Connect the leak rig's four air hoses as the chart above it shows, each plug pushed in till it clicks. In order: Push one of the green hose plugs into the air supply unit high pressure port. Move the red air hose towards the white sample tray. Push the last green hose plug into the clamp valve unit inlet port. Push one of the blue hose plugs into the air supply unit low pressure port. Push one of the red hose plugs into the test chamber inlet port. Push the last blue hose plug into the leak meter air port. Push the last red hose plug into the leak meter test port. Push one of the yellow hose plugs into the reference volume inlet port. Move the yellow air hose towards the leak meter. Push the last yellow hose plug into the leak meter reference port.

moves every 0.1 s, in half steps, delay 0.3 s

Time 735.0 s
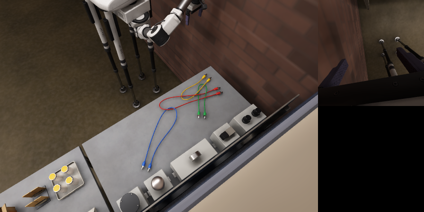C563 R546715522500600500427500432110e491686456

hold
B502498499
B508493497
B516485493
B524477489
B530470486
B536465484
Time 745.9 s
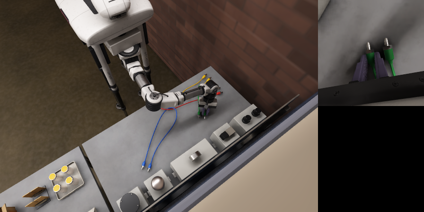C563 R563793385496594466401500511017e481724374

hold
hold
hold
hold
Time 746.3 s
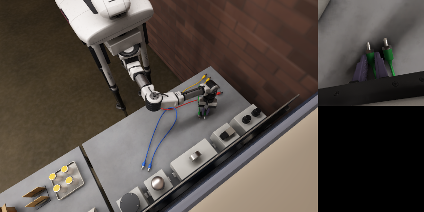C563 R563793385496594466401500511017e481724374

hold
hold
hold
R499490502
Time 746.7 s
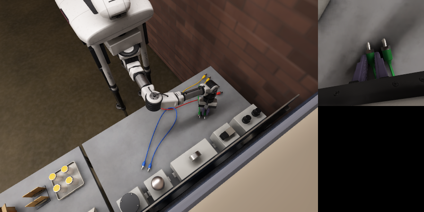C563 R563793385496594466401500511017e481724374

R500474504
R505446509500498500500
R511426514500494500500e505458509
R528422515500486500500
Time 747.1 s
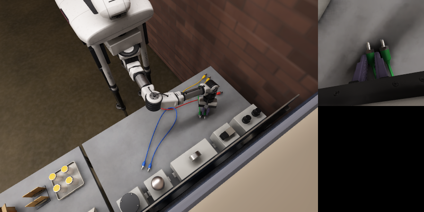C563 R563791386496594466401500511017e481723374

R545432516500476500500
R568458514500462500500
R586480513500450500500
R597492514500444500500e548504529
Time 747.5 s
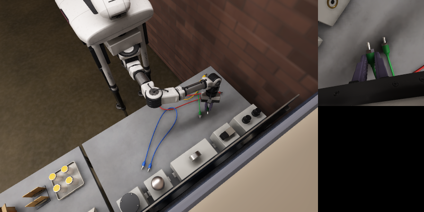C563 R566778388498594466400500505017e482717376

R600496513501442498500e548504531
R592504507499448497500
R580518497499456497500
R564534485501470498500
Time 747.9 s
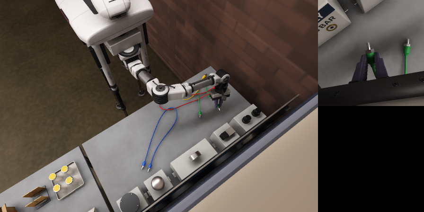C563 R584774391509594468404499470017e491716381

R548544476500482500500
R531542475
R517530482
R507514490
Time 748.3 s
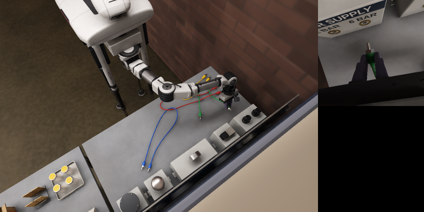C563 R600779389518594472416500445017e501722387

R502504496
hold
R500500500500498500500
hold
